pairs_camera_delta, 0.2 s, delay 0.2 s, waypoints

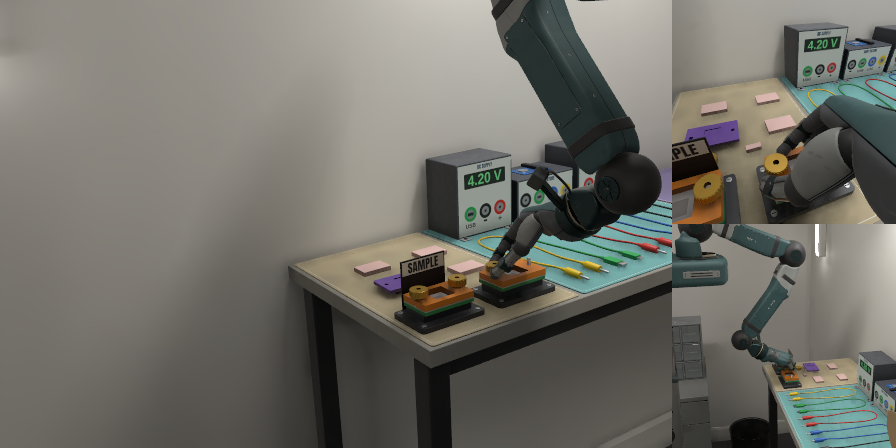R 233 59 1057, -60 73 33, 15 -30 94, 16, tips 15 25 124, 15 68 125, 6 45 71. Camera 430, -8 -95 -29

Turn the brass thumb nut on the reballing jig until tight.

position x=-1 y=-1 z=+0 rotation rx=-1.5 ry=-8.6 rz=-21.8 grip=+1 thumb thumb_x=+0 thumb_y=+0 thumb_z=+0 index index_x=+0 index_y=+0 index_z=+0 middle middle_x=+0 middle_y=-1 middle_z=+3
